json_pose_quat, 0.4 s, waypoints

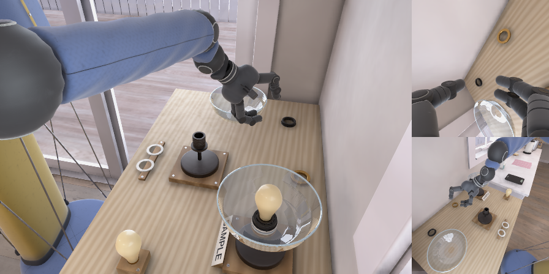R 859 -68 208, 62 33 -72, -65 -31 -70, 60, tips 0 -43 172, 15 40 169, -15 40 170. Base. Camera 743 -851 713, -6 78 -63, 100 7 -1
{"arm": {"position": [0.859, -0.068, 0.208], "rotation": [0.325, -0.787, 0.489, -0.189], "gripper": 0.060, "thumb": [0.000, -0.043, 0.172], "index": [0.015, 0.040, 0.169], "middle": [-0.015, 0.040, 0.170]}, "base": [0.000, 0.000, 0.000]}

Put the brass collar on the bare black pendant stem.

{"arm": {"position": [0.890, -0.092, 0.173], "rotation": [0.269, -0.698, 0.658, -0.093], "gripper": 0.061, "thumb": [0.000, -0.042, 0.169], "index": [0.015, 0.041, 0.169], "middle": [-0.015, 0.041, 0.169]}}
